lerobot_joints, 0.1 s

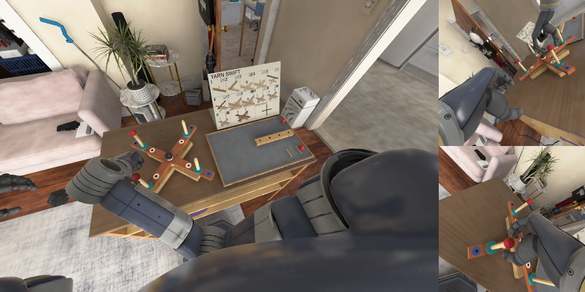R joints -85 48 33 84 -50 -92 27, 380 191 194, 0 -4 -100, 99 17 -1, 39, tips 14 20 124, 24 73 125, 6 74 125, -10 41 61, -22 40 56. L joints 97 64 -63 73 117 -94 -75, 382 473 244, 26 -31 -91, -58 70 -41, 56, tips 15 -11 125, 21 -82 126, 4 -82 125, -13 -83 122, -27 -84 109. Torso joints 673. Base. Head -19 56. Camera 99 -19 671, 53 -18 -83, -32 -95 0
{"right_j1.pos": -84.7, "right_j2.pos": 47.6, "right_j3.pos": 33.4, "right_j4.pos": 83.9, "right_j5.pos": -50.1, "right_j6.pos": -92.1, "right_j7.pos": 27.0, "right_grip.pos": 40, "right_thumb_x.pos": 14.4, "right_thumb_y.pos": 19.6, "right_thumb_z.pos": 124.1, "right_index_x.pos": 23.9, "right_index_y.pos": 73.3, "right_index_z.pos": 124.9, "right_middle_x.pos": 6.2, "right_middle_y.pos": 73.6, "right_middle_z.pos": 125.0, "right_ring_x.pos": -9.7, "right_ring_y.pos": 40.9, "right_ring_z.pos": 61.3, "right_little_x.pos": -21.5, "right_little_y.pos": 39.6, "right_little_z.pos": 55.7, "left_j1.pos": 97.4, "left_j2.pos": 63.5, "left_j3.pos": -62.8, "left_j4.pos": 72.9, "left_j5.pos": 116.7, "left_j6.pos": -93.6, "left_j7.pos": -75.1, "left_grip.pos": 59, "left_thumb_x.pos": 15.0, "left_thumb_y.pos": -11.0, "left_thumb_z.pos": 124.7, "left_index_x.pos": 21.1, "left_index_y.pos": -82.4, "left_index_z.pos": 125.7, "left_middle_x.pos": 4.2, "left_middle_y.pos": -82.1, "left_middle_z.pos": 125.2, "left_ring_x.pos": -12.6, "left_ring_y.pos": -82.8, "left_ring_z.pos": 121.8, "left_little_x.pos": -27.0, "left_little_y.pos": -84.3, "left_little_z.pos": 109.0, "t1.pos": 673.3, "forward.pos": 0.0, "left.pos": 0.0, "turn_left.pos": 0.0, "pan.pos": -18.8, "tilt.pos": 55.9}

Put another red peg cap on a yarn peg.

{"right_j1.pos": -84.7, "right_j2.pos": 47.6, "right_j3.pos": 33.4, "right_j4.pos": 83.9, "right_j5.pos": -50.1, "right_j6.pos": -92.1, "right_j7.pos": 27.0, "right_grip.pos": 41, "right_thumb_x.pos": 14.6, "right_thumb_y.pos": 18.9, "right_thumb_z.pos": 124.1, "right_index_x.pos": 23.9, "right_index_y.pos": 73.5, "right_index_z.pos": 124.9, "right_middle_x.pos": 6.2, "right_middle_y.pos": 73.9, "right_middle_z.pos": 124.9, "right_ring_x.pos": -9.7, "right_ring_y.pos": 40.7, "right_ring_z.pos": 64.0, "right_little_x.pos": -21.6, "right_little_y.pos": 39.7, "right_little_z.pos": 58.4, "left_j1.pos": 97.4, "left_j2.pos": 63.5, "left_j3.pos": -62.8, "left_j4.pos": 72.9, "left_j5.pos": 116.7, "left_j6.pos": -93.6, "left_j7.pos": -75.1, "left_grip.pos": 59, "left_thumb_x.pos": 14.9, "left_thumb_y.pos": -11.1, "left_thumb_z.pos": 124.7, "left_index_x.pos": 21.1, "left_index_y.pos": -82.7, "left_index_z.pos": 125.6, "left_middle_x.pos": 4.3, "left_middle_y.pos": -82.1, "left_middle_z.pos": 125.2, "left_ring_x.pos": -12.6, "left_ring_y.pos": -83.0, "left_ring_z.pos": 121.8, "left_little_x.pos": -27.0, "left_little_y.pos": -84.5, "left_little_z.pos": 109.0, "t1.pos": 673.3, "forward.pos": 0.0, "left.pos": 0.1, "turn_left.pos": 0.0, "pan.pos": -18.7, "tilt.pos": 55.8}
